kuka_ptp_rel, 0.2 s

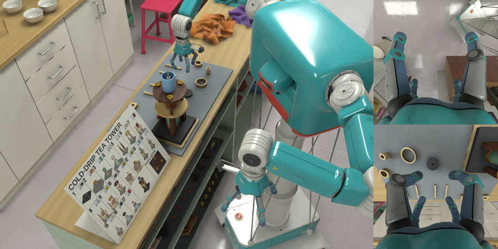R joints 36 99 -63 124 82 -61 38, 300 -457 1008, 0 0 -100, 100 0 0, 68, tips 0 -41 123, 41 0 123, 0 41 123, -41 0 123. L joints 58 82 -38 109 98 -105 131, 404 398 1214, 0 0 -100, 0 -100 0, 126, tips 0 73 123, 73 0 123, 0 -73 123, -73 0 123. Torso joints 602. Base. Camera 710 884 2118, -20 -65 -73, -94 34 -5

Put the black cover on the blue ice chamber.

R: PTP_REL {A1 -2.72, A2 -3.82, A3 -3.88, A4 -3.87, A5 -5.38, A6 4.55, A7 0.35}
R: GRIP(68.3)
